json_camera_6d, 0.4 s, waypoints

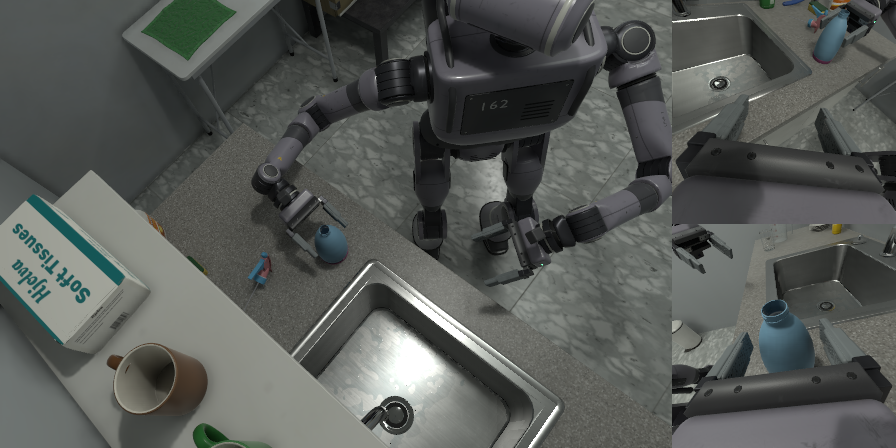R -18 34 1134, 72 69 -5, -68 70 -19, 94. L 322 77 1020, -77 37 52, -14 -90 42, 94. Camera 1126, -15 -40 -90
{"right": {"position": [-0.018, 0.034, 1.134], "rotation": [0.096, -0.167, -0.981, -0.684, 0.705, -0.187], "gripper": 0.094}, "left": {"position": [0.322, 0.077, 1.020], "rotation": [-0.621, -0.250, -0.743, -0.142, -0.896, 0.420], "gripper": 0.094}}

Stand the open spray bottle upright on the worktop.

{"right": {"position": [-0.080, -0.031, 1.115], "rotation": [0.214, -0.055, -0.975, -0.688, 0.701, -0.190], "gripper": 0.094}, "left": {"position": [0.323, 0.077, 1.020], "rotation": [-0.621, -0.250, -0.743, -0.142, -0.896, 0.420], "gripper": 0.094}}
